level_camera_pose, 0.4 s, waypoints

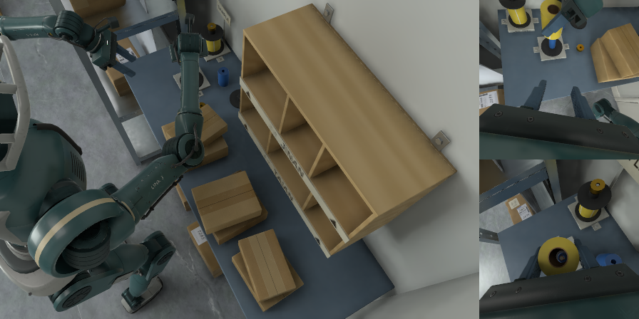R -146 931 836, -14 81 56, 97 0 24, 58. L -313 898 761, 57 82 6, 11 0 -99, 49. Base. Camera 1053, 2 90 44, 100 -2 0
R463733459486581556597500524058 L422725440557582506511500401049 B500500500

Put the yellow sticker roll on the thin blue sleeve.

R464742459486581556597500524048
